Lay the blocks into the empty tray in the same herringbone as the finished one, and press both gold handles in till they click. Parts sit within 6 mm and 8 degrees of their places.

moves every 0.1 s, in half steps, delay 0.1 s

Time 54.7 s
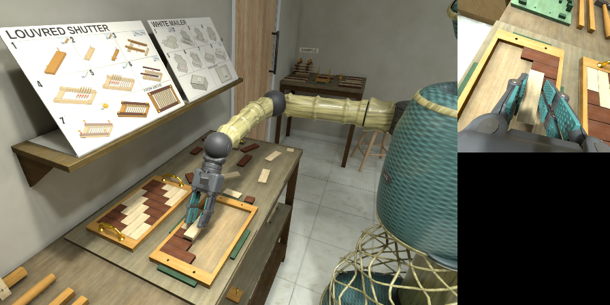C528 R478639405474581447410500544032e551591541

hold
R501504501
R501508504
R500512503
R499512501
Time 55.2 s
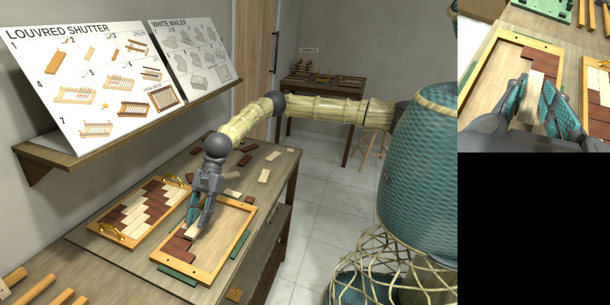C528 R478639406474581447410500545032e551592542

R496508498
R493506498
hold
R497500500
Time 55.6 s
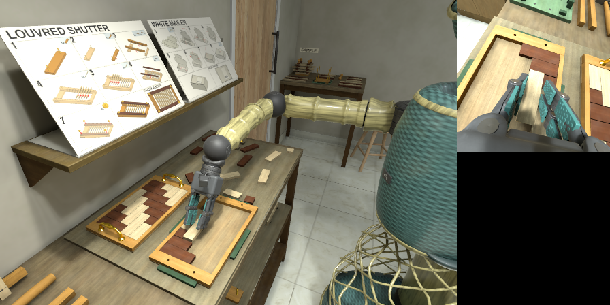C528 R477641406474581447410501544032e551593541

R497500500
hold
R497500500500500500513
hold
hold
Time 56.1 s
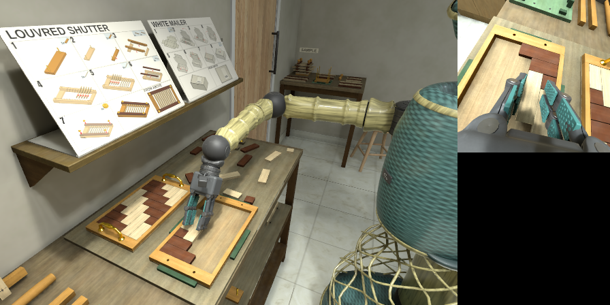C528 R477642406475581447410501544044e551593541

hold
R503496500
R505488514504504499500
R510476534507510496500
